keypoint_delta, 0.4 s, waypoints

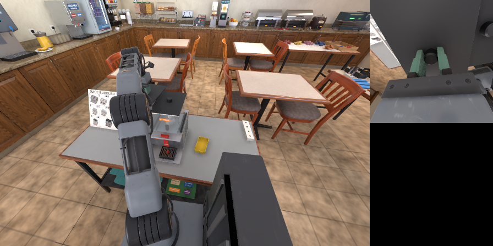R -219 374 666, 7 98 19, 95 -1 -30, 27. Base. Head -83 43. Camera 1529, 0 68 73, 100 0 0

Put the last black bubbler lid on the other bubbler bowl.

R461530510521498494471499515 B500500500
